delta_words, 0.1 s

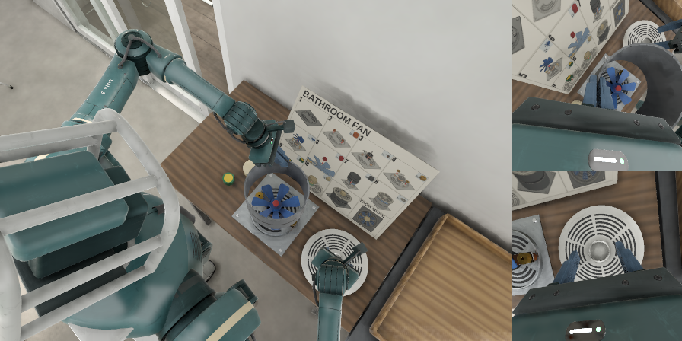R 195 982 134, 26 90 34, 79 0 -61, 67. L 45 838 375, 50 86 -13, -25 0 -97, 4. Base. Camera 1051, -3 92 38, 100 4 0

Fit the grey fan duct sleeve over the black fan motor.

R up 1 L right 2 down 8 near 3 cw 1 close 4 B500500500
